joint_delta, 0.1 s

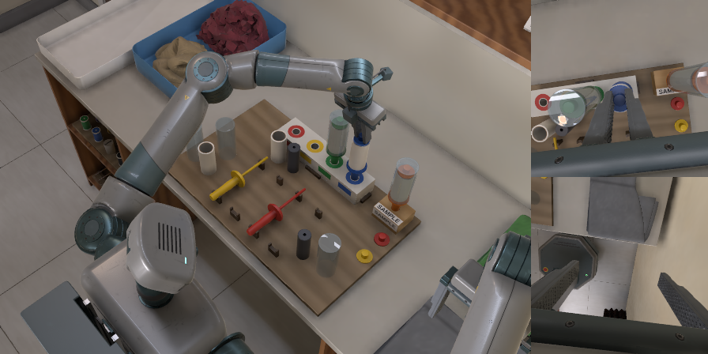R joints 5 133 22 93 -42 109 -162, 379 -469 477, 0 0 -100, 0 -100 0, 128. L joints 115 15 -104 70 -77 83 -127, 754 71 255, 26 0 -97, 0 -100 0, 19. Torso joints 589. Base. Camera -145 -535 1461, 41 45 -80, 74 -67 0

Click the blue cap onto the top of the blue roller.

L500500500501500500501513 B500500500
